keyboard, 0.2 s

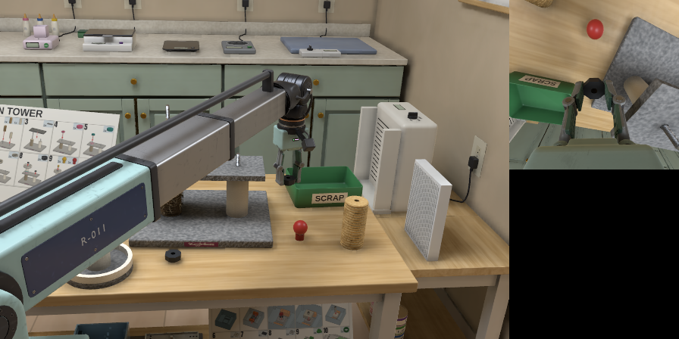R 102 554 1250, 0 100 0, -91 0 -42, 34. Base. Camera 1405, 1 39 92, 100 -3 0

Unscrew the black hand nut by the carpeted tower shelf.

> d4 f42 e14 x10
